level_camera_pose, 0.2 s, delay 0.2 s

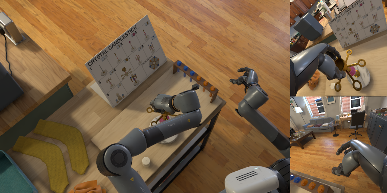R 383 1213 745, -48 72 50, 72 0 69, 29, tips 17 15 124, 26 78 125, 6 43 74, -13 41 66. L 41 1169 561, 4 100 0, 89 -3 -45, 48, tips 17 -14 124, 26 -79 125, 6 -78 125, -13 -40 67. Camera 2229, -3 88 47, 100 4 0
R596803436452572550572500569029t500500500i500500500m500500500r500500500 L510792390504600500589497455048t500500500i500500500m500500500r500500500

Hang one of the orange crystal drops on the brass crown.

Rr500500499 L510792390503600500600497495038t500495500i500505500m500505500
